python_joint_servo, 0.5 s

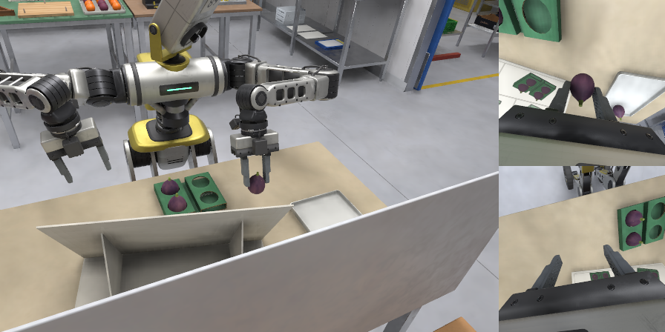R joints 136 71 -114 115 -61 95 -137, 349 -283 149, -1 17 -98, -3 98 17, 78. L joints 103 34 -86 107 -96 91 -110, 469 103 117, 35 -1 -94, 4 100 0, 42. Torso joints 320. Base. Camera 1113 -237 712, -71 35 -61, 39 92 7
right.servo_j([2.366, 1.243, -1.990, 2.014, -1.068, 1.663, -2.395])
right.gripper.move(0.078)
left.servo_j([1.793, 0.601, -1.505, 1.873, -1.673, 1.581, -1.915])
left.gripper.move(0.042)
torso.move(0.320)
base.move(0.000, 0.000, 0.000)

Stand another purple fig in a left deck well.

right.servo_j([2.360, 1.246, -1.995, 2.019, -1.075, 1.655, -2.395])
left.servo_j([1.795, 0.387, -1.507, 1.980, -1.663, 1.566, -1.741])
left.gripper.move(0.041)
torso.move(0.324)
